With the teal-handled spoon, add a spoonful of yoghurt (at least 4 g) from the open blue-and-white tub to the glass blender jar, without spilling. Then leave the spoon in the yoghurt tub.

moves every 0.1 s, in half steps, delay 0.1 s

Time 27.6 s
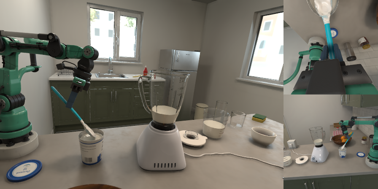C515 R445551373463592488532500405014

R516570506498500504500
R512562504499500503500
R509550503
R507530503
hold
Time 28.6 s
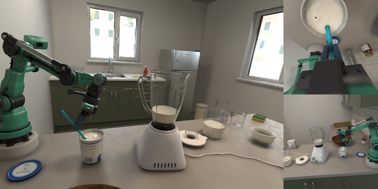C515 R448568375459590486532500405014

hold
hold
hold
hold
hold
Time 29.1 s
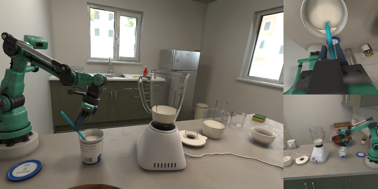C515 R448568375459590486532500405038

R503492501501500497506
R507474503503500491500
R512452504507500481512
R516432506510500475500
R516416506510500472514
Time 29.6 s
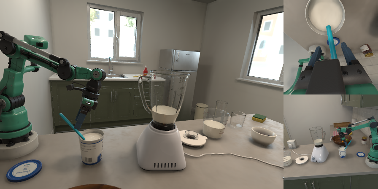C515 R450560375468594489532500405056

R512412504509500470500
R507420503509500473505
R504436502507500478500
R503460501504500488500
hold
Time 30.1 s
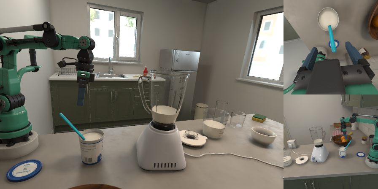C515 R452541376490599497532500405075

hold
hold
R500500500
hold
hold
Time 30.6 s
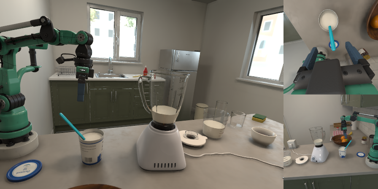C515 R453539376491600497533500405075

hold
hold
hold
hold
hold
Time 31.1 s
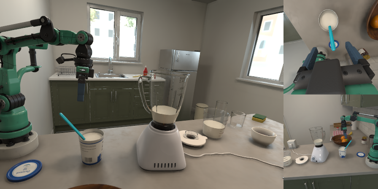C515 R453539376491600497533500405075

hold
hold
hold
hold
hold
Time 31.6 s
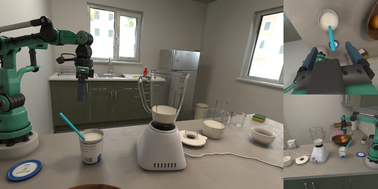C515 R453539376491600497533500405075

hold
hold
hold
hold
hold
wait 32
done
